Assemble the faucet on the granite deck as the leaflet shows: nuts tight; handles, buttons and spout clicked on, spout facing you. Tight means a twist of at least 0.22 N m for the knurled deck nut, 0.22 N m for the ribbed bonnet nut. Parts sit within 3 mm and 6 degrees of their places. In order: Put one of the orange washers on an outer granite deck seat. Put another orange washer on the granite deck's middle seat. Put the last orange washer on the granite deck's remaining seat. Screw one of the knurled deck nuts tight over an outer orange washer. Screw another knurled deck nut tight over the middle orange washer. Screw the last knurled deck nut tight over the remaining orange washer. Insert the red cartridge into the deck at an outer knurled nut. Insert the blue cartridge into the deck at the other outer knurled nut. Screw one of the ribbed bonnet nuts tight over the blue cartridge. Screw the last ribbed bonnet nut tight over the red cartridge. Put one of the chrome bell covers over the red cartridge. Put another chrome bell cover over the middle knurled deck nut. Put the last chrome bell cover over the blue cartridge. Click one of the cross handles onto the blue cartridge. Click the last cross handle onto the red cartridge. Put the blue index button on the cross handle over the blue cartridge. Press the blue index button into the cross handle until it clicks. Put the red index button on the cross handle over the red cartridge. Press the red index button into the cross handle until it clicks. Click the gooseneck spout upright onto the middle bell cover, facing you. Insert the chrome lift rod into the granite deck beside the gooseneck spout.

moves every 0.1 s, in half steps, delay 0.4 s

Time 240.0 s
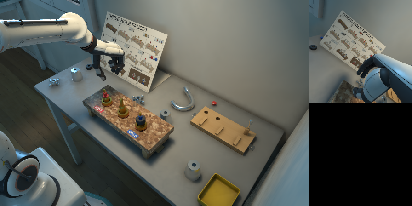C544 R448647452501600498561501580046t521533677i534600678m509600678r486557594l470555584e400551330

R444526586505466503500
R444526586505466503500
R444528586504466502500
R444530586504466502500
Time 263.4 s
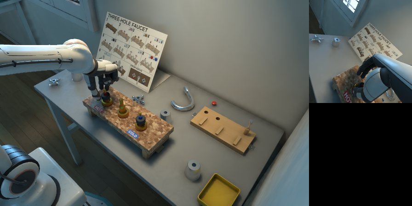C544 R442655428501600500520500598042t523535677i533598678m509598678r486557594l470555585e389553312

R536502531m499498499
R508502553i499494499m500501500
R473500532i500499500
R454498508
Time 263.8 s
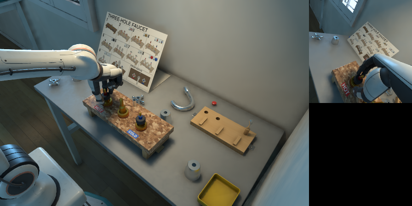C544 R448655423500600501520499598044t522535677i534601679m510601679r486557594l470555585e387553314

R445498513
R450498511t509507500i500501500
R461498474t508511499
R483498447t504508499
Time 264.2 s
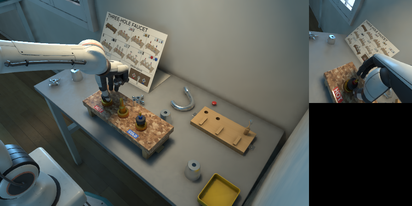C544 R452655429500600499520501598045t517531677i533597678m509598678r486557594l470555585e393552319

R520498459t500501500
R554500482t498498501
R568502484t498497500m499493498
R557502492m499492498
